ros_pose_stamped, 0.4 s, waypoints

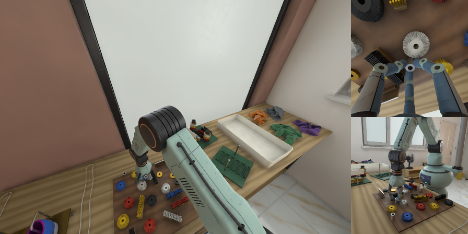R 477 171 38, -1 0 -100, 90 44 -1, 16, tips 0 -15 146, 15 8 147, -14 8 146. Base. Camera 48 172 780, 73 -36 -58, -44 -90 0
pose: {position: {x: 0.4766, y: 0.1713, z: 0.0379}, orientation: {x: -0.527, y: -0.850, z: 0.004, w: 0.004}}
gripper: {position: 0.0160}
thumb: {thumb_x: 0.0000, thumb_y: -0.0149, thumb_z: 0.1463}
index: {index_x: 0.0146, index_y: 0.0085, index_z: 0.1466}
middle: {middle_x: -0.0141, middle_y: 0.0082, middle_z: 0.1463}
base: {forward: 0.0000, left: 0.0000, turn_left: 0.000}

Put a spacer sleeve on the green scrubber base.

pose: {position: {x: 0.4759, y: 0.1673, z: 0.0618}, orientation: {x: -0.527, y: -0.850, z: 0.004, w: 0.004}}
gripper: {position: 0.0010}
thumb: {thumb_x: 0.0000, thumb_y: -0.0090, thumb_z: 0.1432}
index: {index_x: 0.0063, index_y: 0.0032, index_z: 0.1421}
middle: {middle_x: -0.0066, middle_y: 0.0036, middle_z: 0.1421}
